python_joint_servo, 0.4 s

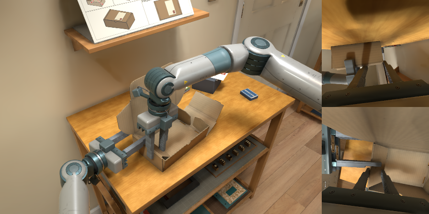R joints 103 8 -94 83 -76 83 -102, 612 78 54, 2 11 -99, -7 -99 -11, 43. L joints 64 39 -59 80 144 -58 106, 688 73 84, 2 -99 -11, 100 2 -2, 59. Torso joints 528. Base. Camera 223 455 668, 54 -57 -62, -74 -67 -3
right.servo_j([1.792, 0.136, -1.640, 1.442, -1.334, 1.454, -1.772])
right.gripper.move(0.043)
left.servo_j([1.109, 0.684, -1.034, 1.394, 2.519, -1.004, 1.849])
left.gripper.move(0.059)
torso.move(0.528)
base.move(0.000, 0.000, 0.000)

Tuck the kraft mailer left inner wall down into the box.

right.servo_j([1.760, 0.144, -1.646, 1.456, -1.350, 1.407, -1.768])
right.gripper.move(0.025)
left.servo_j([1.123, 0.685, -1.039, 1.408, 2.494, -0.995, 1.860])
torso.move(0.525)
